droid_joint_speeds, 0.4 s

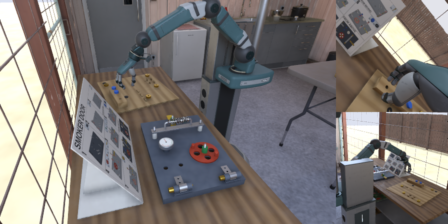R joints 93 40 78 30 -7, 31 -670 137, -7 9 -99, 4 -99 -10, 32, tips 15 24 125, 23 70 125, 6 70 125. Torso joints 630. Base. Camera 1003 -816 581, -79 30 -53, 34 94 1

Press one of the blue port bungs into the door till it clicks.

[0.28, 0.27, -0.33, -0.11, 0.26, 0.67, 0.000, 0.000, 0.000, 0.000, 0.000, 0.000, 0.000, 0.000, 0.000, 0.000, 0.000, 0.000, 0.000]
